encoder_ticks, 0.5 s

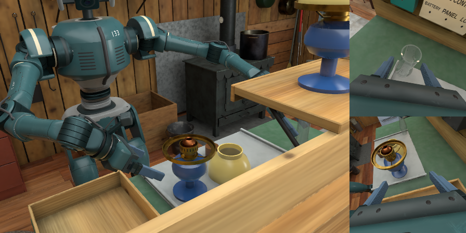R joints 65 26 -49 58 -80 78 -65, 615 -105 216, 8 76 -64, 100 -10 0, 110. L joints 66 54 -72 69 -131 42 40, 676 447 158, 72 15 -68, 21 -98 1, 72. Torso joints 440. Base. Camera 1185 -395 642, -76 50 -42, 57 82 -4
2787,2343,1491,2707,1133,2931,1311,110,2795,2663,1228,2837,562,2526,2503,72,440,0,0,2048

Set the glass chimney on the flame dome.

2787,2343,1492,2706,1133,2932,1310,110,2791,2614,1226,2746,579,2487,2462,72,440,0,0,2048
